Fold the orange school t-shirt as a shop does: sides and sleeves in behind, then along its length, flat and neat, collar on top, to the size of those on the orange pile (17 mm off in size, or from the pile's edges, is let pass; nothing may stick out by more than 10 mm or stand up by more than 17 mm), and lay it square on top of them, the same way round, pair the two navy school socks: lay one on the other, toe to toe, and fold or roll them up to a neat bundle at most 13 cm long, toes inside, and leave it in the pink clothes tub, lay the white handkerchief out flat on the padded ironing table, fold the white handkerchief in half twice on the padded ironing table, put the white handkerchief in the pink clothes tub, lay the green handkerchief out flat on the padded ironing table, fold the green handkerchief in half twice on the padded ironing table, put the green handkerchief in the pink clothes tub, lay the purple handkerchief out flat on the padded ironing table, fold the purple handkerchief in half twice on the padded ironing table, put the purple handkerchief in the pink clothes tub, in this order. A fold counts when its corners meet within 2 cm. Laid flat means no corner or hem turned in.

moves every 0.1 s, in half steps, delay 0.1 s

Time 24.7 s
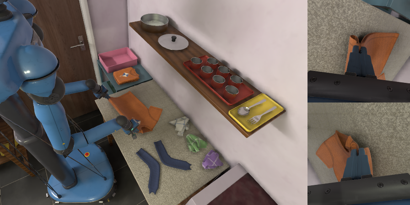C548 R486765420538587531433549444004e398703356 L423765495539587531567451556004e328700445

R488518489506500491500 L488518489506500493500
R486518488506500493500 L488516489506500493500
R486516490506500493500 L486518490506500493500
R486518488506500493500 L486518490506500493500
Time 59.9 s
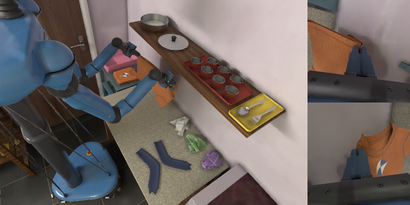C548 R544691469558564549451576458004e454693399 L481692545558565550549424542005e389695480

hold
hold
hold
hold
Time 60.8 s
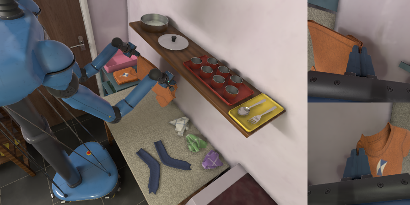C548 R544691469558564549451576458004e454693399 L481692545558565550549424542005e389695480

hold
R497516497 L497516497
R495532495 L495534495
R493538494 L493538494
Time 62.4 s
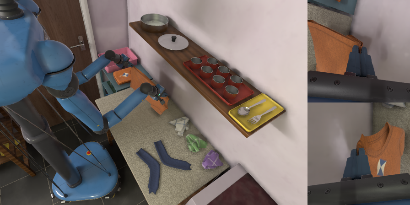C548 R531712458557566548450575457004e437702385 L468712534557566549551425543005e370703468

R481530485500500502500 L482530483500500502500
R482530483 L482530483
R482530483 L481530485
R479530484498500501500 L479530484498500501500
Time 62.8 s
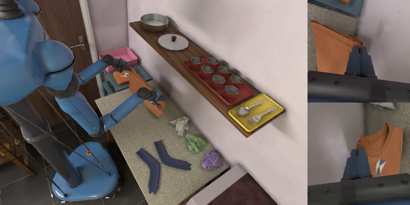C548 R527718455557567548449574457004e433703382 L464718530556567549551426543005e366704465

R479528484 L479530484
R481530485 L481530485
R482530483500500502500 L482530483500500502500
R478526480 L478524482
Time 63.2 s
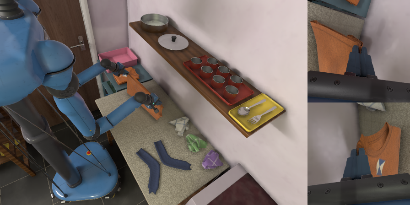C548 R522726451556568547448573456004e427704378 L459726526555568548552427544005e359704461

R476520480 L474520479
R474518479 L475518477498500500500
R475518477498500501500 L474518479498500501500
R475516477 L474518479
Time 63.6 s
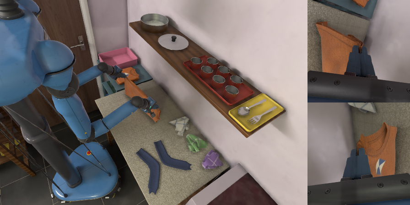C548 R517730446555569547447572455004e420704373 L454730522555569547553428545005e352704457

R474518479 L474518479
R476522480 L476520480500500502500
R478524480500500502500 L478522480
R478524482 L478524482
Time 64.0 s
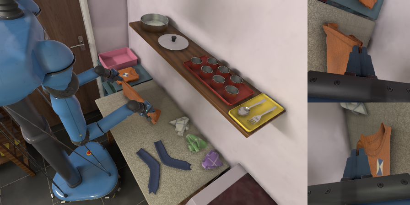C548 R512734442555569547447572455004e416704370 L449734518554570547553428545005e347704455

R478524482 L478526482
R478524482 L478526482498500501500
R478524482498500501500 L478526482
R478526482 L478524482
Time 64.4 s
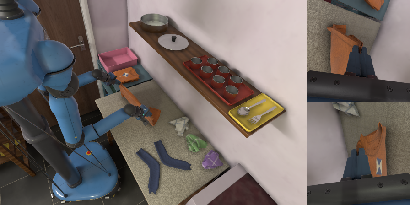C548 R507740438554570546446571455004e410704366 L444740514554571546554429546005e341703452

R478526482 L478524482
R478524480 L478524482500500502500
R478524480500500502500 L478524480
R478526482 L478526480
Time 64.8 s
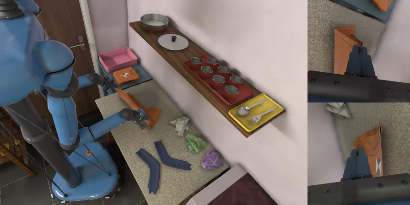C548 R502746434554571546446570454004e405703363 L439746510553571546554430546005e336702450

R478526482 L478526482
R478526480 L478526482498500501500
R478524480498500500500 L478524482
R480524482498500501500 L478524482
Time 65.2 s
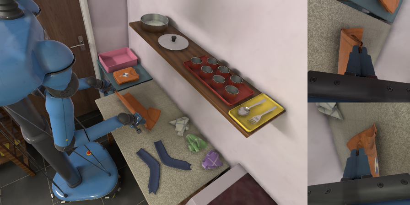C548 R497752430553572545445570454004e400701360 L434751505553572545555431547005e330700449

R479524484 L480526482500500502500
R480526482 L480526482
R482526483500500502500 L480524482
R480524482 L481524485498500501500
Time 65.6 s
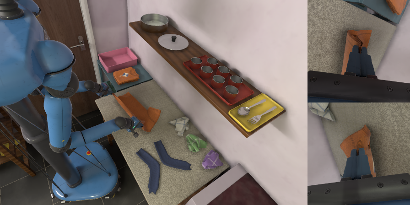C548 R492758426552573545444569453004e395700357 L429758501552573545556431547005e325698448

R480524482 L479526484
R482526483 L480526482
R480526482498500501500 L480526482
R479524484 L480526482498500501500
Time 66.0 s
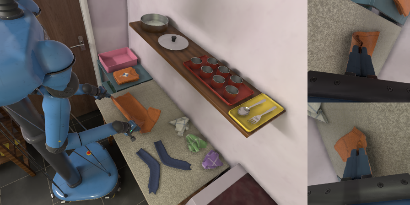C548 R488763422552573544444568453004e393699356 L425763498551573544556432547005e322698448

R479526484 L480524482
R480526482500500502500 L481524485
R482524483 L481526485500500502500
R480524482498500501500 L480526482
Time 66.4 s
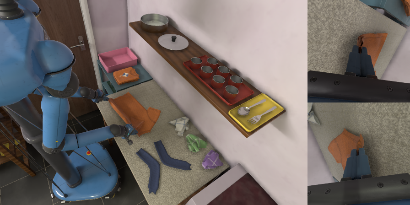C548 R484769418551574544443567452004e390698355 L421769494551574544557433548005e319696449

R478524482 L478524482498500501500
R478524482497502503500 L478524482497500503500
R480524481 L478524480
R478524480500500502500 L478524480498500501500
